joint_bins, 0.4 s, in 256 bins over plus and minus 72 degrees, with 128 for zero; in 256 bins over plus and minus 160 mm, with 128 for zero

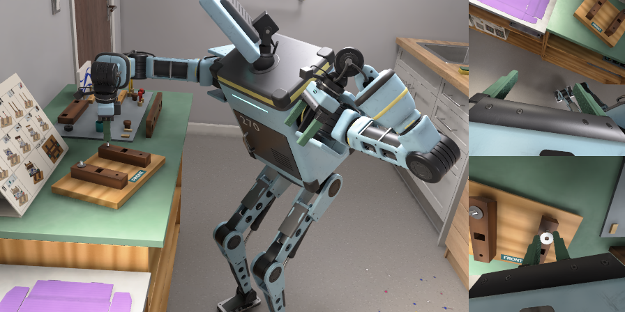R joints 118 48 -76 98 -91 102 77, 536 -272 104, 0 0 -100, -46 -89 0, 25. L joints 154 88 -65 136 123 -99 28, 309 321 305, 44 -25 -86, -51 -86 0, 110. Torso joints 347. Base. Camera 1147 1027 765, -60 -66 -45, -77 64 8

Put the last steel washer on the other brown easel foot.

127 128 127 129 127 127 128 1 128 128 128 128 128 128 128 255 128 128 128 128
